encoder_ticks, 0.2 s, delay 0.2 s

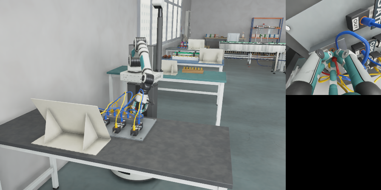R joints -35 54 71 -19 60 114, 633 311 902, 11 -27 -96, 34 -89 29, 9, tips 0 -11 145, 12 -4 146, 9 11 145, -8 10 146, -10 -3 146. Torso joints 704. Base. Camera 2033 1016 1499, -87 -41 -29, -43 90 1
1654,2662,2861,1831,2725,3345,9,0,-11,145,12,-4,146,9,11,145,-8,10,146,-10,-3,146,704,0,0,2048

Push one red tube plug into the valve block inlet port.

1654,2662,2861,1831,2726,3345,17,0,11,130,-20,6,119,-10,-15,120,12,-17,120,22,8,119,704,0,0,2048
